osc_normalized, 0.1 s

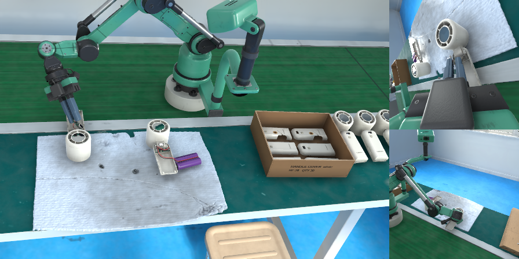R 340 164 67, -34 65 -68, 82 -15 -56, 5. Camera 348 1060 833, -26 -71 -65, -96 22 15

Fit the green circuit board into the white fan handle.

[0.007, -0.003, -0.010, 0.065, 0.050, -0.011, 0.86]
